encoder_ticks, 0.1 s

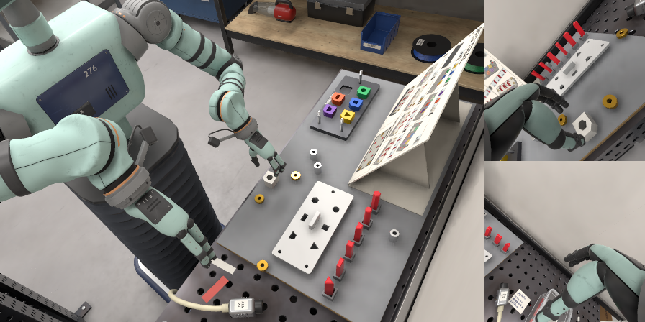R joints 114 57 -93 102 -122 80 -130, 525 -111 367, 0 0 -100, 100 0 0, 81, tips 13 -10 103, 18 89 104, 3 89 105. L joints 10 36 -26 130 46 -110 84, 384 212 82, 0 0 -100, -99 -11 0, 49, tips 12 -9 105, 18 -70 106, 3 -70 105. Torso joints 339. Base. Camera 823 -190 866, -51 38 -78, 75 64 -18
3347,2701,989,3212,659,2958,574,81,13,-10,103,18,89,104,3,89,105,2163,2456,1750,3528,2566,793,3002,49,12,-9,105,18,-70,106,3,-70,105,339,0,0,2048

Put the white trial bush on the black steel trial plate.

3347,2701,989,3212,659,2958,574,81,13,-10,103,18,89,104,3,89,105,2160,2456,1741,3516,2548,817,2994,49,13,-8,105,18,-70,106,3,-70,105,339,0,0,2048
